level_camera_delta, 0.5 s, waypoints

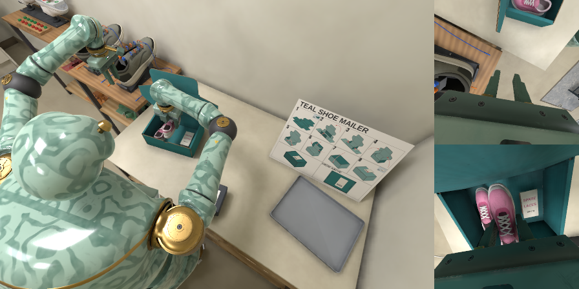R -201 727 550, -1 100 1, 95 1 -31, 39. L -438 576 678, 0 100 -1, -31 -1 -95, 28. Base. Camera 840, 1 85 52, 100 -1 0

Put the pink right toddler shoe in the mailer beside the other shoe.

R501575503500500500491 L500500500500500500500 B500500500
